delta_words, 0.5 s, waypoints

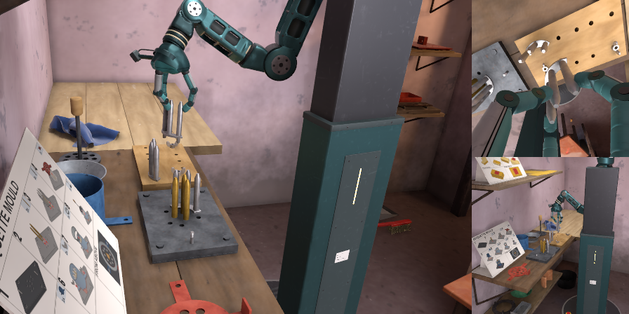R -151 324 1090, -1 100 1, 58 0 82, 43, tips 0 -5 150, 37 21 152, -37 21 152. Base. Camera 539, 3 39 92, 100 -8 0

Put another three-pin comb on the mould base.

R right 100 up 42 near 112 ccw 33 tipright 1 close 14t500517489i468483488m531485489 B500500500
